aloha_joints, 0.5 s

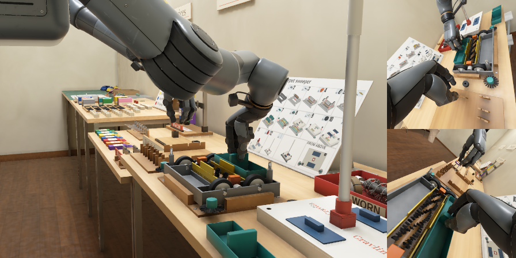R joints 36 25 -48 87 71 -63 -48, 527 23 908, 2 3 -100, -4 100 3, 6, tips 17 34 124, 24 57 125, 6 57 124, -14 43 56. L joints 18 91 -51 129 69 -26 1, 448 260 972, -1 0 -100, -68 73 1, 16, tips 16 -31 124, 25 -63 124, 6 -63 124, -13 -40 66. Torso joints 796. Base. Camera 84 -846 1130, 34 92 -16, 94 -35 0
[0.317, 1.594, -0.895, 2.243, 1.204, -0.459, 0.014, 0.16, 0.016, -0.031, 0.124, 0.025, -0.063, 0.124, 0.006, -0.063, 0.124, -0.013, -0.040, 0.066, 0.632, 0.442, -0.842, 1.514, 1.230, -1.099, -0.833, 0.07, 0.017, 0.034, 0.124, 0.024, 0.057, 0.125, 0.006, 0.057, 0.124, -0.014, 0.043, 0.056, 0.796, 0.000, 0.000, 0.000]

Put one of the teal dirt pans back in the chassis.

[0.317, 1.594, -0.895, 2.243, 1.204, -0.459, 0.015, 0.17, 0.016, -0.030, 0.124, 0.025, -0.063, 0.125, 0.006, -0.062, 0.124, -0.013, -0.040, 0.066, 0.635, 0.425, -0.853, 1.474, 1.224, -1.083, -0.853, 0.00, 0.021, 0.056, 0.115, 0.023, 0.046, 0.120, 0.006, 0.049, 0.120, -0.013, 0.043, 0.056, 0.796, 0.000, 0.000, 0.000]
